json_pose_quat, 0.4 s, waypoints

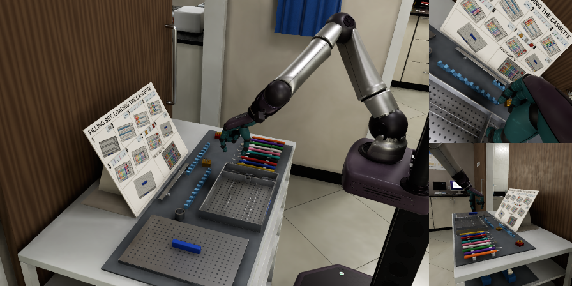R 483 253 1006, 0 0 -100, 99 16 0, 29, tips 15 15 125, 16 75 126, 6 44 74, -10 40 66, -21 39 60. Base. Camera 58 1297 1646, 38 -79 -48, -89 -45 5
{"arm": {"position": [0.483, 0.253, 1.006], "rotation": [0.001, 0.650, 0.760, 0.001], "gripper": 0.029, "thumb": [0.015, 0.015, 0.125], "index": [0.016, 0.075, 0.126], "middle": [0.006, 0.044, 0.074], "ring": [-0.010, 0.040, 0.066], "little": [-0.021, 0.039, 0.060]}, "base": [0.000, 0.000, 0.000]}

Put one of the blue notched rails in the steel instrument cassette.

{"arm": {"position": [0.506, 0.274, 0.981], "rotation": [-0.001, 0.647, 0.763, -0.002], "gripper": 0.015, "thumb": [0.015, 0.022, 0.124], "index": [0.016, 0.064, 0.125]}}
